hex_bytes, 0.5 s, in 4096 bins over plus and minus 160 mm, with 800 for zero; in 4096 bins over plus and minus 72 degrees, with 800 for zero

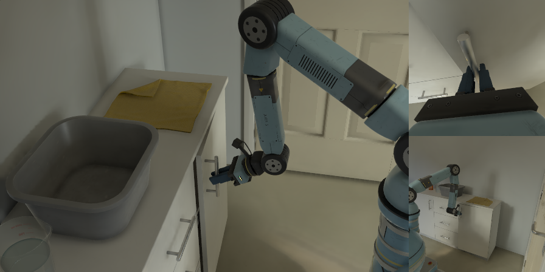R -11 1073 1265, -84 50 21, 24 0 97, 16. Camera 1292, -3 58 81, 100 4 0

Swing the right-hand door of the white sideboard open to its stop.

6358FA4E1800800800FEF
